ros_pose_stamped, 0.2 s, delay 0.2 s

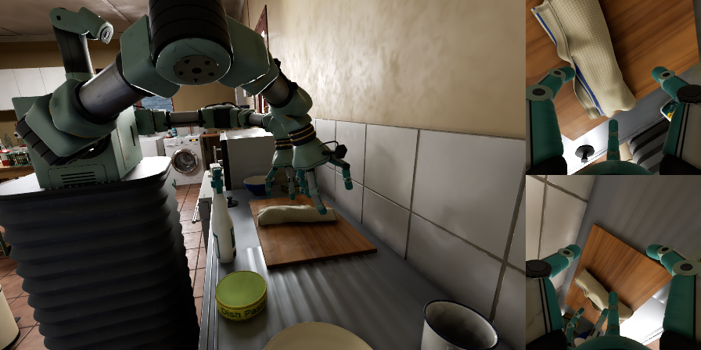R 594 -264 183, 34 -4 -94, -93 12 -34, 104, tips 0 -60 146, 52 30 147, -52 30 146. L 575 -30 114, -2 -21 -98, -13 -97 21, 120, tips 0 68 147, 59 -34 147, -59 -34 147. Base. Camera 316 -786 407, 22 94 -27, 97 -24 -7
right_pose: {position: {x: 0.5938, y: -0.2645, z: 0.1835}, orientation: {x: -0.648, y: 0.741, z: -0.131, w: 0.116}}
right_gripper: {position: 0.1039}
right_thumb: {thumb_x: 0.0000, thumb_y: -0.0597, thumb_z: 0.1465}
right_index: {index_x: 0.0524, index_y: 0.0303, index_z: 0.1467}
right_middle: {middle_x: -0.0519, middle_y: 0.0296, middle_z: 0.1463}
left_pose: {position: {x: 0.5748, y: -0.0295, z: 0.1137}, orientation: {x: 0.993, y: -0.064, z: -0.005, w: 0.104}}
left_gripper: {position: 0.1197}
left_thumb: {thumb_x: 0.0000, thumb_y: 0.0679, thumb_z: 0.1466}
left_index: {index_x: 0.0587, index_y: -0.0337, index_z: 0.1469}
left_middle: {middle_x: -0.0589, middle_y: -0.0340, middle_z: 0.1466}
base: {forward: 0.0000, left: 0.0000, turn_left: 0.000}

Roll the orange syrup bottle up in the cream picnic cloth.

right_gripper: {position: 0.1046}
right_index: {index_x: 0.0527, index_y: 0.0304, index_z: 0.1462}
right_middle: {middle_x: -0.0520, middle_y: 0.0301, middle_z: 0.1461}
left_pose: {position: {x: 0.5747, y: -0.0283, z: 0.0789}, orientation: {x: 0.981, y: -0.139, z: -0.018, w: 0.137}}
left_gripper: {position: 0.1199}
left_thumb: {thumb_x: 0.0000, thumb_y: 0.0683, thumb_z: 0.1466}
left_index: {index_x: 0.0591, index_y: -0.0338, index_z: 0.1469}
left_middle: {middle_x: -0.0590, middle_y: -0.0344, middle_z: 0.1470}
base: {forward: -0.0001, left: -0.0001, turn_left: 0.000}
